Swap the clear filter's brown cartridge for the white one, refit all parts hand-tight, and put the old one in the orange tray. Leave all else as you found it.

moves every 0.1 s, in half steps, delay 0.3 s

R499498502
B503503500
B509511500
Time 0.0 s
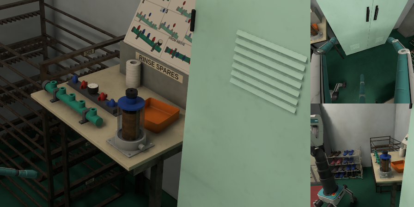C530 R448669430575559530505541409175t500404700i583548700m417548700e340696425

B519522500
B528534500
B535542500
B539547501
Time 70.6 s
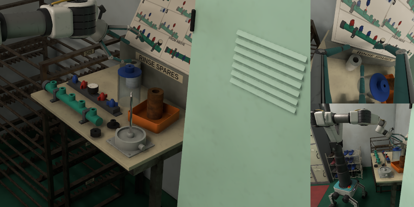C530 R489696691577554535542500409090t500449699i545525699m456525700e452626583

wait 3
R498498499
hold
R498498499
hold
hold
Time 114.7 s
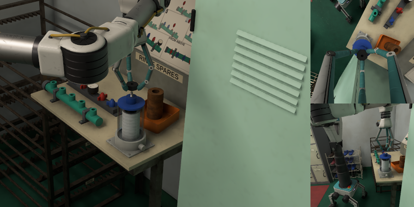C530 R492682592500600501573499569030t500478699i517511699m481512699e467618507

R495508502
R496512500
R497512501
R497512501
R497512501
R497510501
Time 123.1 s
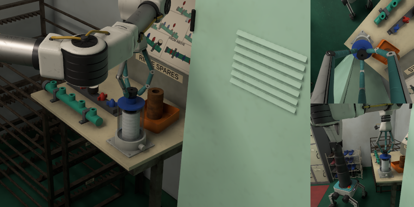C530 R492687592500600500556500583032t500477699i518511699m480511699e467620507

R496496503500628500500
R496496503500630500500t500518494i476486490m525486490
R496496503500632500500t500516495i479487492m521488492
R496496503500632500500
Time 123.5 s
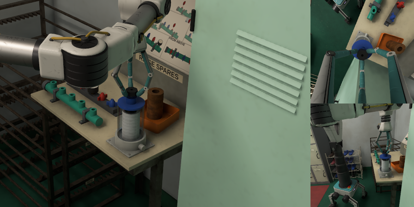C530 R492687592500600500583500556031t500478699i518511699m481511699e467620507

R496496503500632500500t500518494i476485490m525486490
R496496503500630500500t500520493i473484488m528485488
R497496501500630500500t500523493i470482487m531483487e499498493
R497496501500632500500
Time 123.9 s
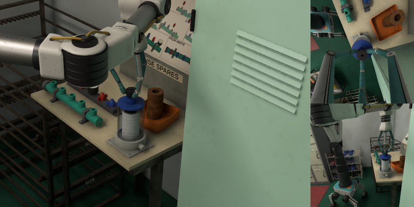C530 R492687592500600500598500481031t500478698i518511699m481511699e467620507

R497496501500632500500t500522493
R497496501500632500500t500515496i478487492m522488492
R497496501500632500500m521488492
R497496501500632500500
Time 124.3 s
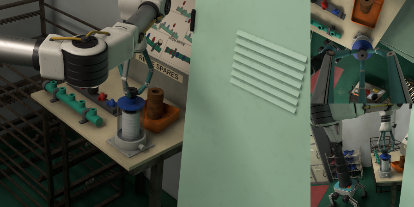C530 R492687592500600500557500418030t500479698i518511699m482511699e467620507

R497496501500632500500
R497496501500630500500
R497496501500630500500
R497496501500632500500e500498500
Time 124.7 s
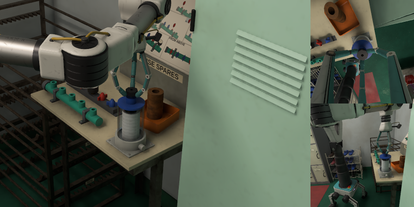C530 R492687592500600500483500401031t500478699i519511699m482511699e467621507

R497496501500632500500
R497496501500632500500
R496498500500632500500
R496496500500632500500
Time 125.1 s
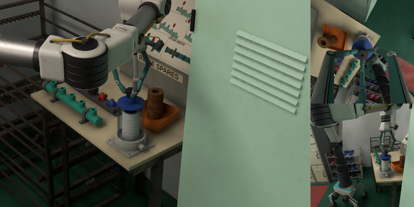C530 R492687592500600500419500441031t500478699i519511699m482511699e467621507

R496496500500632500500
R497496501500630500500
R497496501500630500500
R496496503500630500500
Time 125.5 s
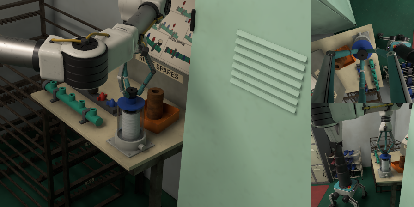C530 R492687592500600501401500516031t500478699i519511699m481510699e467621506

R495496502500632500500e500498500
R495496502500632500500
R496496500500624500500
R496496500500588500500
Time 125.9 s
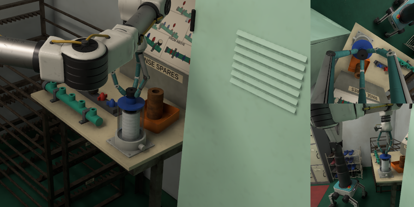C530 R492687592500600500440500580031t500478699i519511699m481510699e467622507

R497496501500548500500t500518494i475486489m525487490
Rt500520493i472484488m528485489
Rt500515495i478488491m521489492
R495496502t500515496
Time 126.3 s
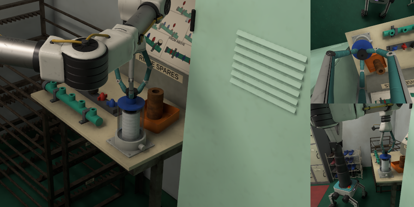C530 R492687592500600500507500600031t500478699i518511699m481510699e467622507

hold
Rt500511497i483491494m516492495
R496496503500498500500t500504499i494497499m506497499
R496496503500488500500t500499500i501500500m500501500
R496496503500452500500t500499500i501501500m499501500
R497498501500414500500t500499500i502501500
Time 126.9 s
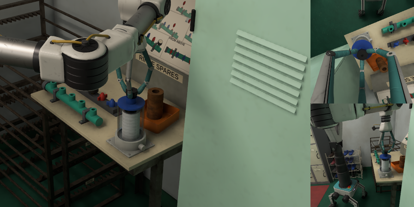C530 R492687592500600500514500599031t500478699i518511699m481510699e467622507

R497498501500384500500t500498500i502501500m499501500
R497498501498372499500t500497500i503501500m498502500
R497498501498370499500
R497498501498370499500i503501500m498502500
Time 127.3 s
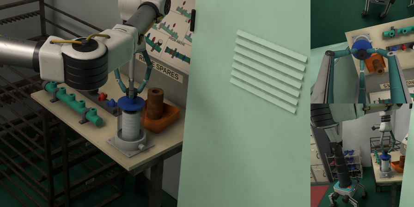C530 R492687592500600500492500600035t500476699i520512699m478511700e467622507

R497498501500370500500t500499500m498501500
R496498500500368500500i502501500e499494493
R496498500500368500500
R497496501500370500500
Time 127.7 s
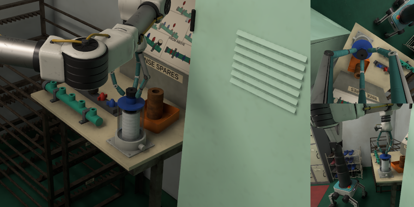C530 R492687592500600500425500567041t500473699i523513699m477513700e467622507

R497496501500370500500t500499501
R497496501500370500500
R497498501501368498500
R497498501501368498500
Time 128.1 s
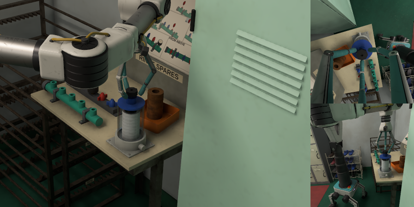C530 R492687592500600500400500495044t500472699i525514700m475514700e467621507

R497498501500370500500
R497496501500370500500
R497498501500370500500
R497498501500368500500e499496497
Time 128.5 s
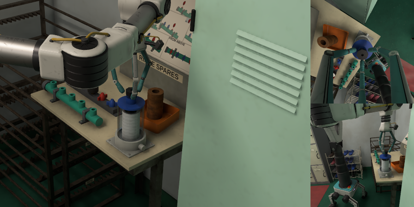C530 R492687592500600500432500426045t500471700i525514700m475514700e467621507

R497498501500368500500
R497496501500370500500
R497496501501370498500
R497498501501370498500
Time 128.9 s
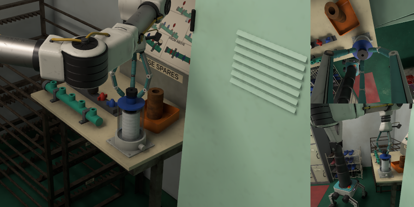C530 R492687592500600500503500400045t500471700i525514700m475514700e467621507

R497498501500368500500
R497498501500368500500
R497498501500368500500
R497496501500370500500
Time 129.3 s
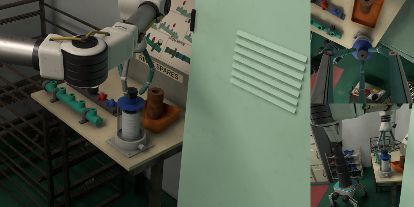C530 R492687592500600500572500431045t500471700i525514700m475514700e467620506

R497496501500370500500e500494496
R496496503498370499500t500504500i497499500m503499500
R497498501500370500500t500506500i496497500m505498500
R496498500500376500500t500506500i496497500m505498500
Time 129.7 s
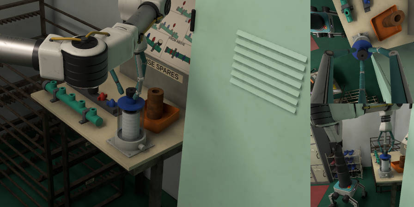C530 R492687592500600500600500501045t500471700i525514700m475514700e467621506

R497498501500412500500t500506500i496497500m505497500
Rt500506500i495498500m501500500
R496498503t500505498i495497498m506497498
Rt500514495i485490494m517490494
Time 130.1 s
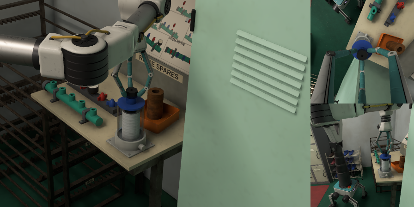C530 R492687592500600500571500570036t500476700i521512700m478512700e467620506

Rt500523491i475483489m529484488
R497496501500506500500t500526490i471481487m532482486
R497496501500542500500
R497496501500584500500t500525491i472480487m530481487
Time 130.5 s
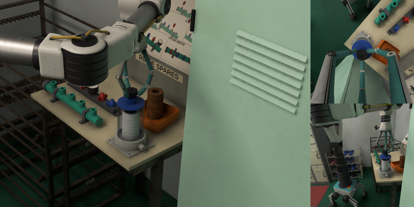C530 R492687592500600500556500583032t500478700i518512699m480512700e467620507

R496496503500616500500m529480487
R496496503500628500500
R496496503500630500500m527479487
R496496503500630500500e499498497
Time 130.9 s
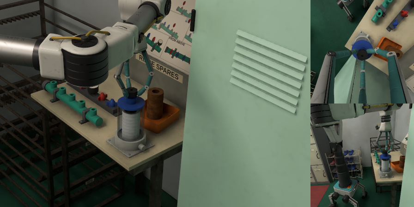C530 R492687592500600500572500570030t500480699i519511699m482513699e467620507

R496496503500632500500
R497496501500632500500
R497496501500632500500
R496496500500630500500i471481487m527478487
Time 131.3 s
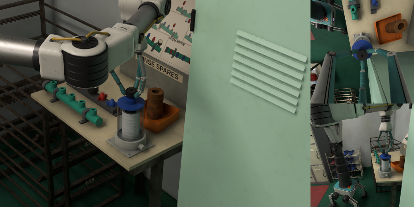C530 R492687592500600500600500501030t500480699i519511699m482513699e467621507

R496496500500630500500
R496496500500632500500
R495496502500632500500
R495496502500632500500m526477487e500498500
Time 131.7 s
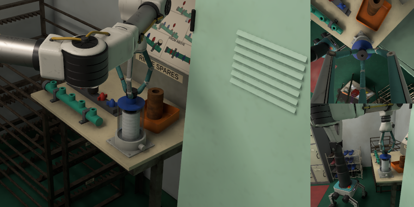C530 R492687592500600500572500431030t500480699i519511699m482513699e467620507

R495496502500630500500
R495496502500632500500
R495496502500632500500
R496496503500632500500
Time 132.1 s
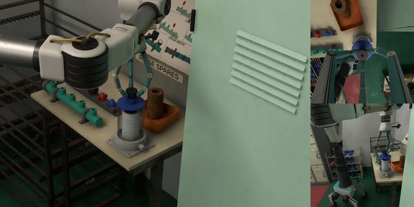C530 R492687592500600500503500400030t500480699i519511699m482512699e467621506

R496496503500630500500
R496496503500630500500
R496496503500632500500m525476487
R496496503500632500500e500498500
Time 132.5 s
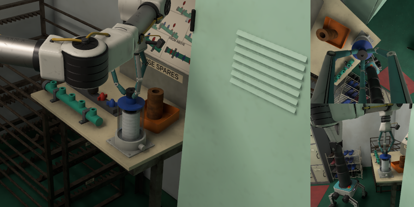C530 R492687592500600500432500427030t500479699i519511699m482512699e467621507

R496496503500632500500
R496496503500630500500
R496496503500630500500
R496496503500632500500
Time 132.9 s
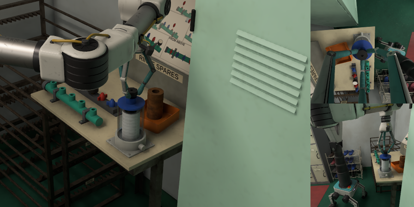C530 R492687592500600500400500496030t500479699i518511699m482511699e467622507

R496496503500632500500
R497496501500632500500
R497496501500632500500
R497496501500624500500i473481487
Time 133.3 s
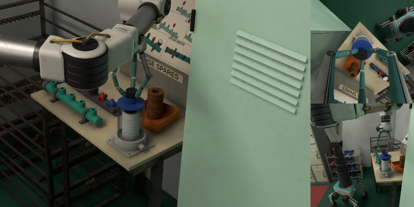C530 R492687592500600500425500567030t500479699i518510699m481511699e467622507

R497496501500588500500
R497496501500546500500
hold
hold
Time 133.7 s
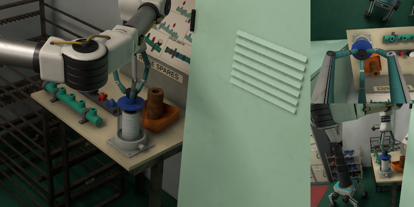C530 R492687592500600500493500600030t500479699i518510699m481511699e467623507

hold
hold
Ri474480487
hold
R498494499
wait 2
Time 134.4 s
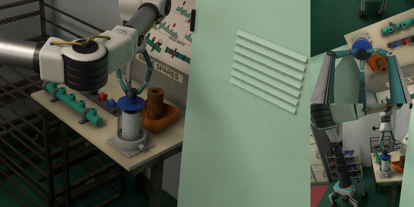C530 R492687592500600500513500599030t500479699i518510699m481511699e467623507

Rt500513496i486489495m513488495
R498494499499490497500t500499500i499500500m500500501
R498494499499450497500i501500500m499500500e500492496
R498496499501406498500t500499500i501500500m499501500
R497498501500376500500t500498500i501499499m499501499
R497498501500364500500t500498500i501500500m498501500
R496498503498362499500t500496500i504502500m496502500
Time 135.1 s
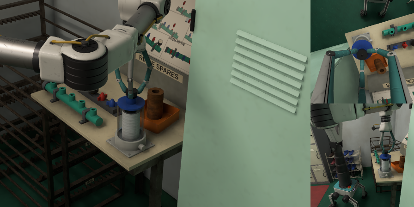C530 R492687592501600500498500600034t500477699i520513699m480511700e467623507

R495498502498360499500m497502500
R496498500498360499500
R497498501500360500500
R497498501500360500500e499494497
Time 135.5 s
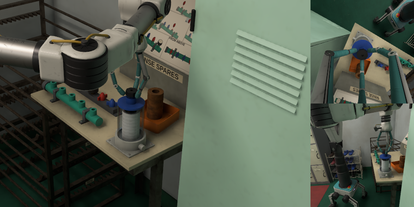C530 R492687592500600500428500569041t500473699i523513699m477513699e467622506

R497496501500360500500
R497496501500360500500
R497498501500360500500
R497498501500360500500
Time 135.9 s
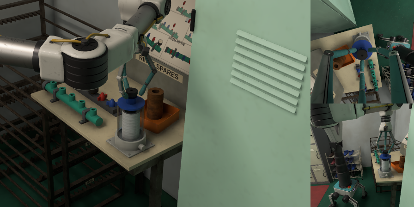C530 R492687592500600500400500493044t500472699i524514699m475514699e467622507

R497498501501360498500
R497496501501360498500
R497498501501360498500
R497498501500360500500
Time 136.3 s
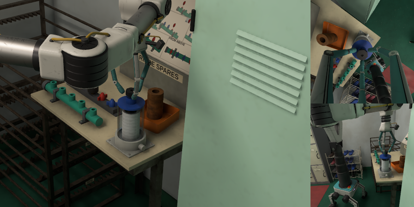C530 R492687592500600500446500416044t500472699i524514699m475514699e467621507

R497498501500360500500
R497496501500360500500e500494496
R497496501500360500500
R497496501500360500500
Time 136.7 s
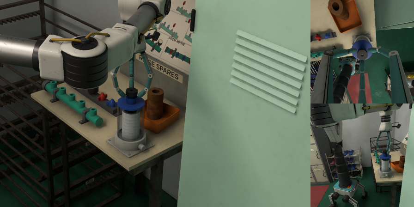C530 R492687592500600500516500401044t500472699i524514699m475514699e467621506

R496498503500360500500
R495498502501360498500
R496498500501360498500
R497498501500360500500
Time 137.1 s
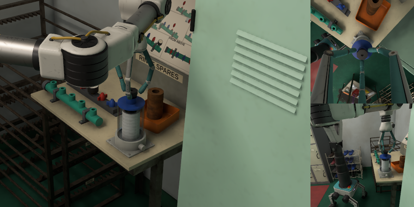C530 R492687592500600500583500445044t500472699i524514699m475514699e467620506

R497498501498360499500t500502500i498499500m502499500
R497498501498360499500t500504500i496498500m504498500e499494497
R497498501500368500500t500504500m504498500
R497496501500406500500t500504500i496498500m504498500
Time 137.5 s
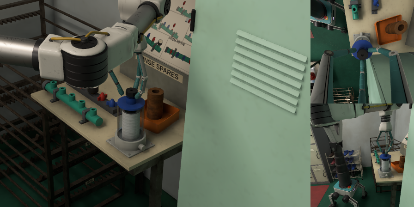C530 R492687592500600500594500534043t500472699i524514699m476514699e467620506

Rt500504500i496498500m504498500
Rt500504500i496498500m504498500
Rt500505499i494496498m507496498
Rt500514495i483489493m519490493
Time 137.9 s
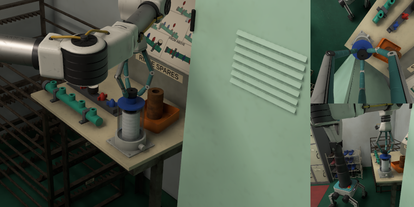C530 R492687592500600500559500581035t500476699i520512699m479512699e467619506

Rt500523491i472483487m530484487
Rt500524491i471483487m531483486
R497496501500522500500
R497496501500564500500
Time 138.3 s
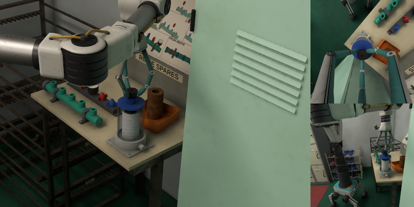C530 R492687592500600500557500582030t500478698i518510699m481511699e467620506

R497496501500602500500m530482487
R497496501500624500500i469486487m529481487
R497496501500630500500
R497496501500632500500
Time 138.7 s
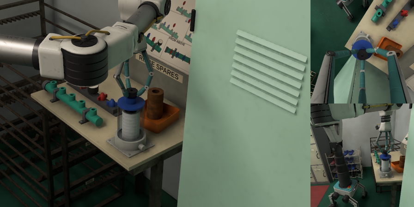C530 R492687592500600500572500569030t500479698i519509699m482512699e467620506

R497496501500632500500
R497496501500630500500e499498497
R497496501500630500500
R497496501500630500500
